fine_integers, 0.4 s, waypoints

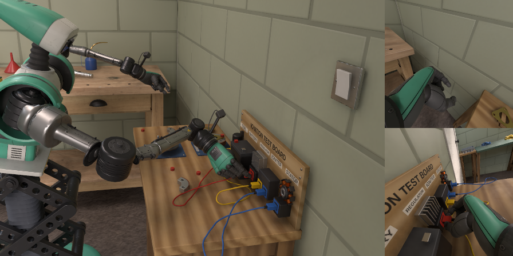R 717 -284 52, 78 -10 -61, -13 -99 0, 3, tips 11 35 123, 15 61 126, 7 45 63, -10 43 56, -22 42 50. L 559 409 142, 61 -36 -71, -50 -86 1, 15, tips 14 -26 124, 15 -68 125, 7 -43 74, -10 -41 66, -22 -39 60. Base. Camera 311 -1246 598, 21 91 -36, 98 -21 3
71717,-28375,5236,27643,-1841,13539,302,1132,3508,12283,1532,6105,12646,665,4514,6254,-993,4308,5576,-2203,4197,5046,55943,40928,14150,26341,-7079,10896,1478,1446,-2587,12394,1530,-6796,12517,661,-4335,7411,-981,-4059,6606,-2156,-3863,5984,0,0,0

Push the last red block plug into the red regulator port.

71807,-28333,5195,27636,-1813,13563,1588,1600,2426,12454,1514,6906,12539,667,4411,7280,-986,4103,6321,-2122,3929,5669,55956,40952,14159,26341,-7080,10897,1517,1372,-2583,12376,1519,-6768,12515,652,-4360,7374,-983,-4060,6614,-2135,-3865,5992,0,0,0
